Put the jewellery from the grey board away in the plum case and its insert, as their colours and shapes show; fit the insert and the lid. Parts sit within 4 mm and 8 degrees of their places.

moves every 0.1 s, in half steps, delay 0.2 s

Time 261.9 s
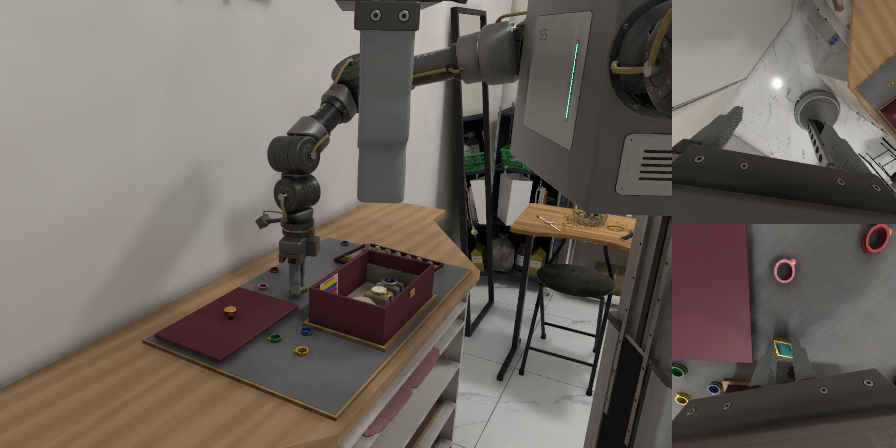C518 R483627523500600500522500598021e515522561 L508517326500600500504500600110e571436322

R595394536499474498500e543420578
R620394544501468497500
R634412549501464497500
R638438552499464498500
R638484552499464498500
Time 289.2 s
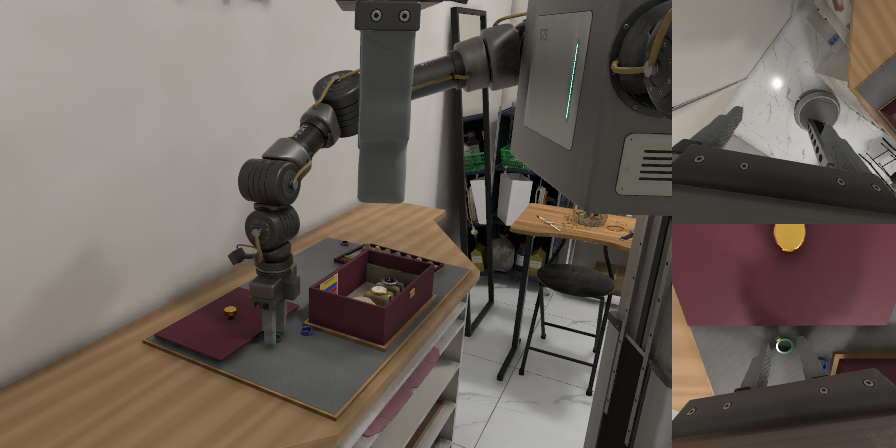C518 R476633477500600500530500595036e506531519 L508517326500600500504500600110e571436322

hold
R500500500500500500463
hold
hold
hold
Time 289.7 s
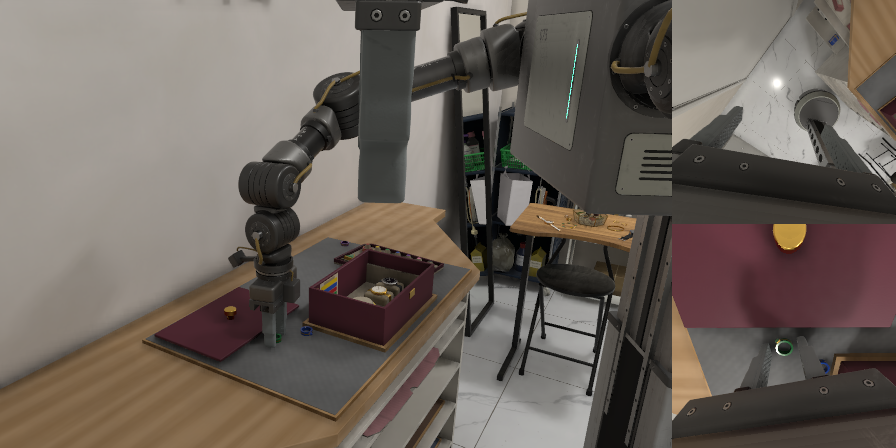C518 R476634477500600500530500595024e506531518 L508517326500600500504500600110e571436322

R501498502
R505492507
R510482515
R525458542500504500500
R540432570500508500500
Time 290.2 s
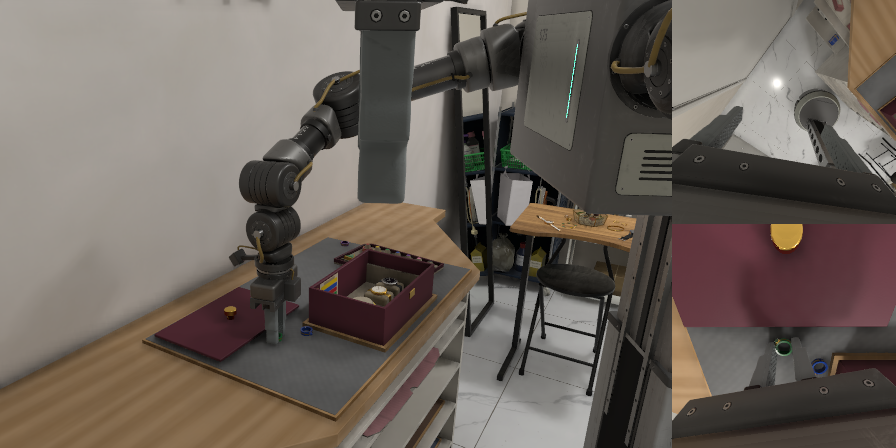C518 R476633478500600500530500595021e506531519 L508517326500600500504500600110e571436322

R556412596500510500500e510434631
R566406612499510498500e525430643
R571418618499510498500e539440641
R572440620499512498500e550452631
R574468620501512497500e562474624
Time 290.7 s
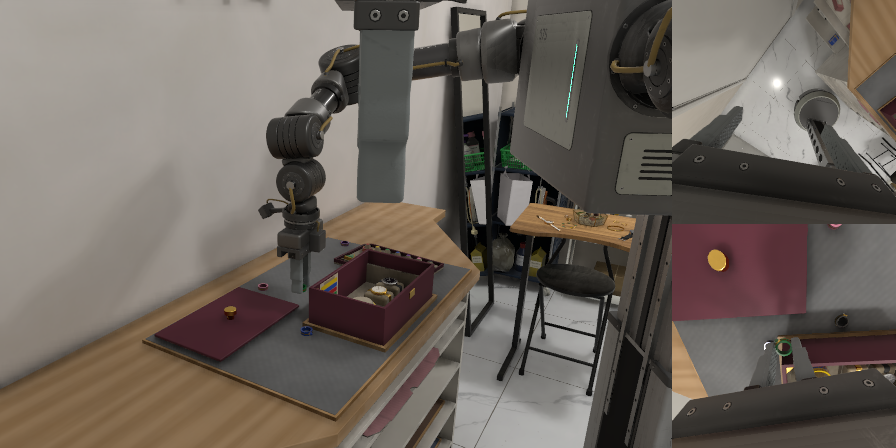C518 R488615499499600500536501593021e507519545 L508517326500600500504500600110e571436322

R572486620501512497500e572488616
R572498620501512497500e582492612
R572500620500512500500e589488603
R571500618500512500500e601492601
R573500618500512500500e612492596
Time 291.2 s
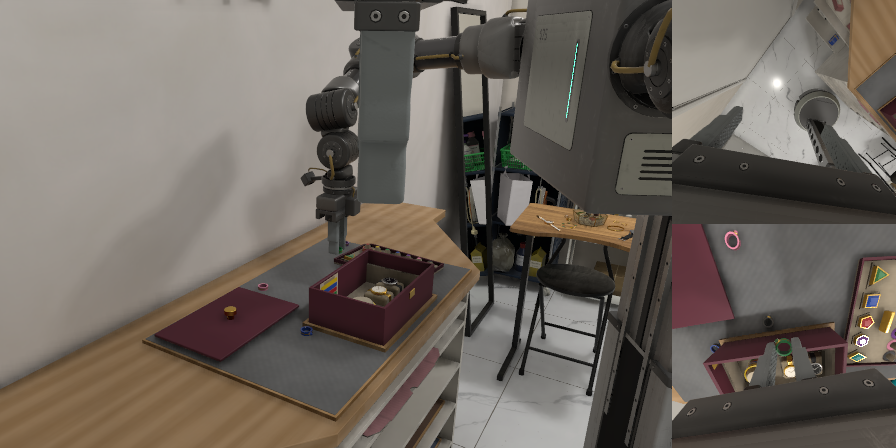C518 R506609529500600500546500589021e524512576 L508517326500600500504500600110e571436322

R570504617499510498500
R571512618500510500500
R571532618502512499500
R570556615502512499500
R561572603500510500500
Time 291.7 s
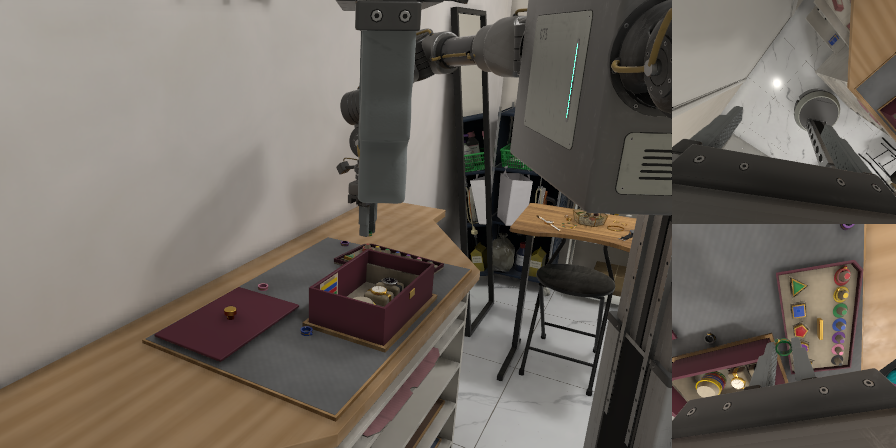C518 R523610559500600500554500584021e552510599 L508517326500600500504500600110e571436322

R551574588500508500500
R536556559501506502500
R518530530
R505512509
hold
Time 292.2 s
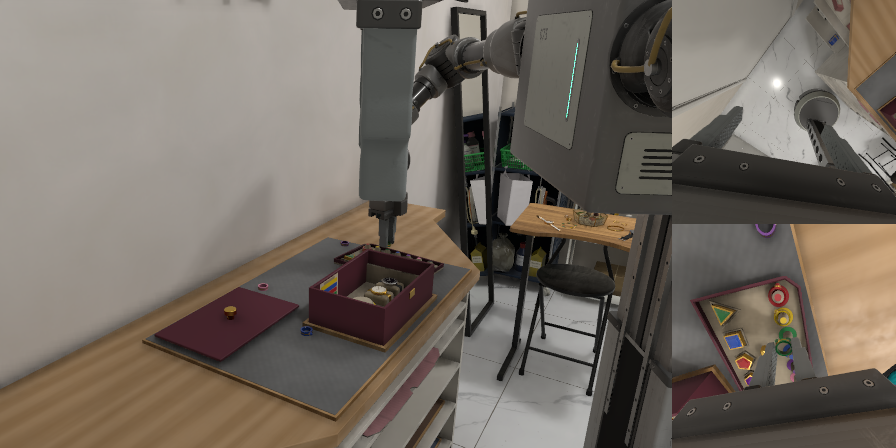C518 R536626580500600500560500580021e572514607 L508517326500600500504500600110e571436322

R500500500
hold
hold
R500514500
R500526500
R499526498
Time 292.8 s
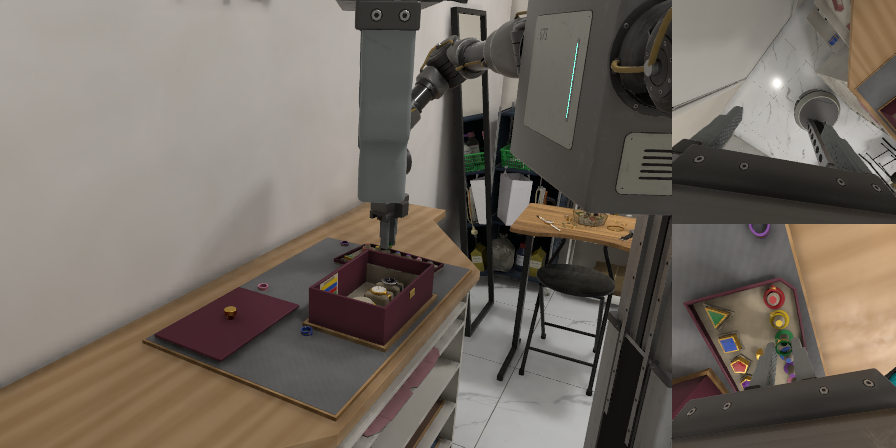C518 R537627581500600500560500580021e573515607 L508517326500600500504500600110e571436322

R500516500
R500510500
R500510500
R500508500
R500506500
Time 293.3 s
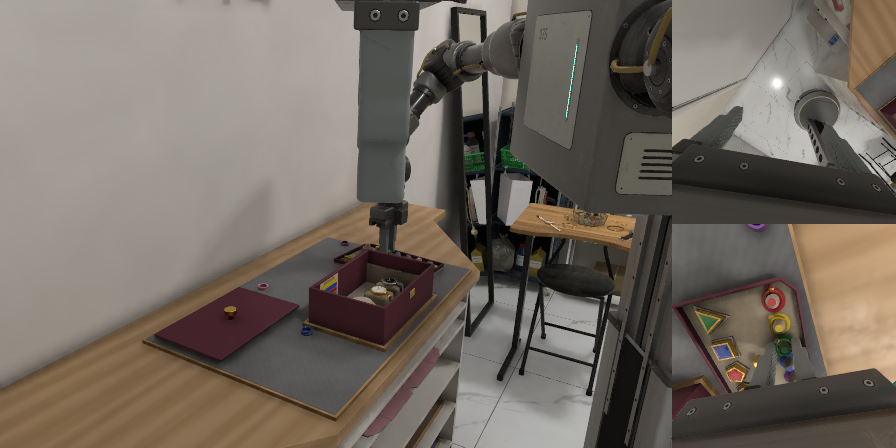C518 R536632581500600500560500580021e571517606 L508517326500600500504500600110e571436322

hold
hold
hold
R500500500500500500510
R500500500500500500507
hold
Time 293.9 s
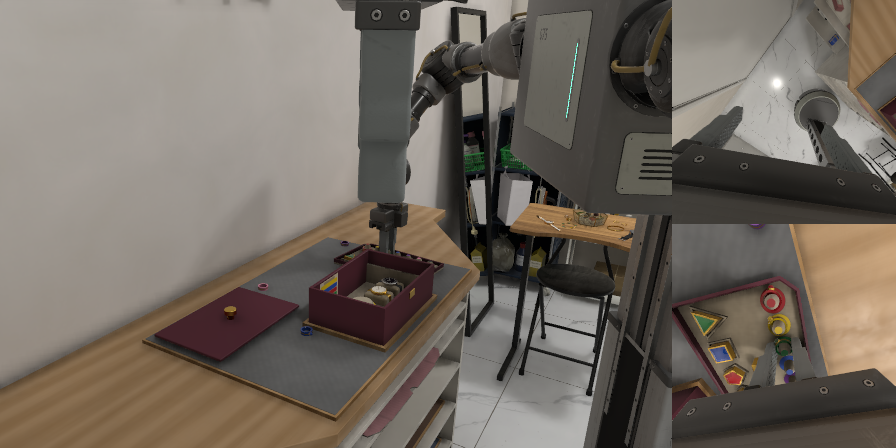C518 R536633581500600500560500580021e570517606 L508517326500600500504500600110e571436322

hold
R500496500
R500488500e498490501
R498466494500498500500
R492438486500494500500
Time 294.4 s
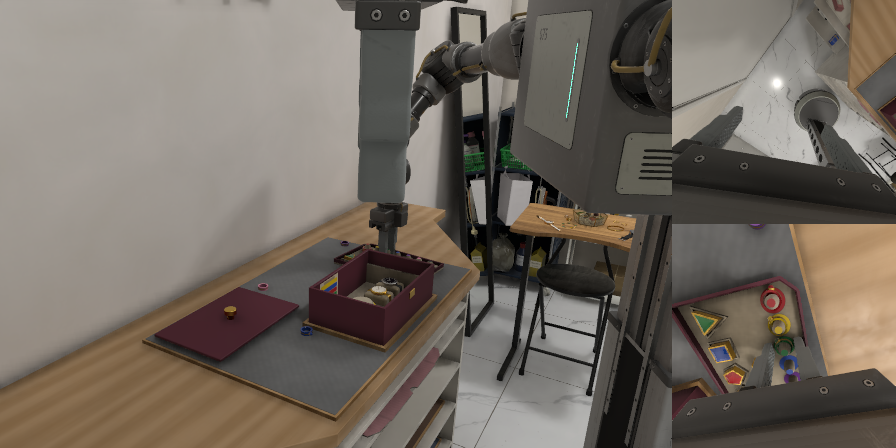C518 R536632581500600500560500580028e570517606 L508517326500600500504500600110e571436322

R484414463500482500500
R467398431499468498500
R452402403499454498500
R440414382500446500500e393474462
R435440371502440499500
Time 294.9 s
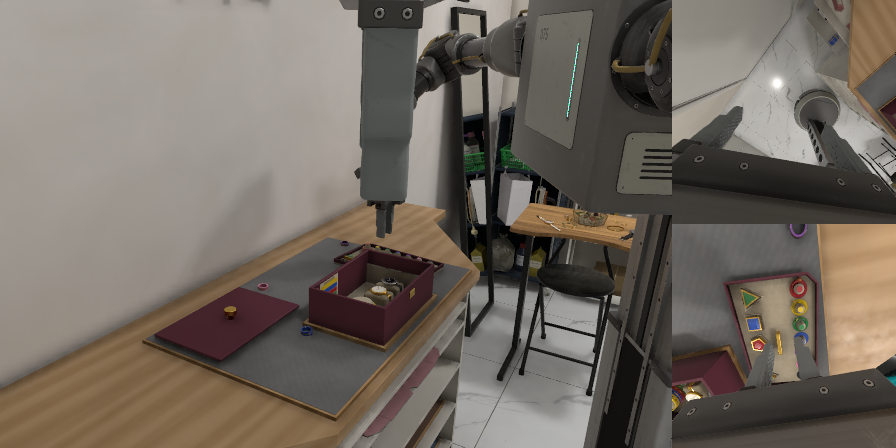C518 R532614571500600500547501588028e570511607 L508517326500600500504500600110e571436322

R435466369502440499500
R437488368499438498500
R439496369499440498500
R438500372500440500500e381502391
R438500372500440500500e395500388
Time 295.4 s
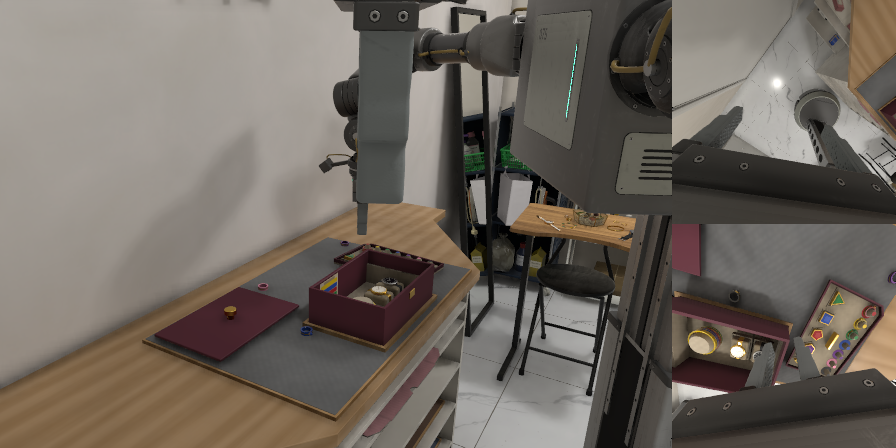C518 R515603536500600500492500600028e533508587 L508517326500600500504500600110e571436322

R437500370498440501500e406500378
R437500368498440501500e418496375
R438506372498440501500e430500373
R439516374500442500500e442510370
R448540392500450500500
